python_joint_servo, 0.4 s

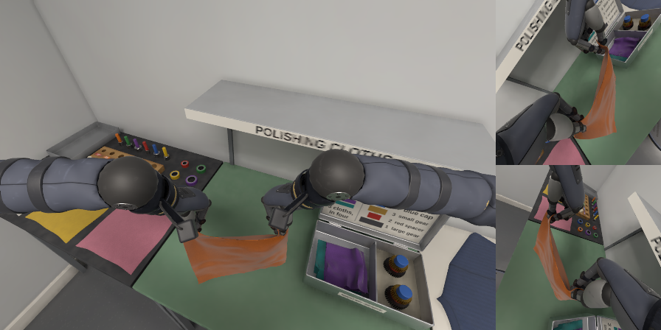R joints 76 42 -76 132 66 -83 47, 391 -72 287, -15 -12 -98, 74 64 -19, 0, tips 15 41 125, 22 50 126, 6 48 126, -10 43 56, -22 42 51. L joints 93 51 -94 137 67 -73 49, 387 124 287, -10 18 -98, -76 61 19, 0, tips 17 -44 125, 25 -51 126, 6 -46 126, -10 -43 56, -22 -41 51. Torso joints 804. Head 0 43. Camera 133 0 721, 73 0 -68, 0 -100 0
right.servo_j([1.318, 0.729, -1.322, 2.300, 1.155, -1.442, 0.818])
right.gripper.move(0.000)
right.move_thumb(0.015, 0.041, 0.125)
right.move_index(0.022, 0.050, 0.126)
right.move_middle(0.006, 0.048, 0.126)
right.move_ring(-0.010, 0.043, 0.056)
right.move_little(-0.022, 0.042, 0.051)
left.servo_j([1.616, 0.898, -1.642, 2.390, 1.176, -1.274, 0.847])
left.gripper.move(0.000)
left.move_thumb(0.017, -0.044, 0.125)
left.move_index(0.025, -0.051, 0.126)
left.move_middle(0.006, -0.046, 0.126)
left.move_ring(-0.010, -0.043, 0.056)
left.move_little(-0.022, -0.041, 0.051)
torso.move(0.804)
head.move(0.000, 0.750)

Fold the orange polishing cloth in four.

right.servo_j([1.329, 0.716, -1.347, 2.289, 1.138, -1.465, 0.897])
right.move_thumb(0.018, 0.073, 0.110)
right.move_index(0.019, 0.034, 0.118)
right.move_middle(0.004, 0.034, 0.117)
right.move_ring(-0.010, 0.042, 0.056)
right.move_little(-0.021, 0.041, 0.051)
left.servo_j([1.630, 0.862, -1.672, 2.382, 1.145, -1.332, 1.009])
left.gripper.move(0.001)
left.move_thumb(0.018, -0.076, 0.110)
left.move_index(0.019, -0.035, 0.118)
left.move_middle(0.004, -0.033, 0.117)
left.move_ring(-0.011, -0.043, 0.056)
left.move_little(-0.021, -0.041, 0.052)
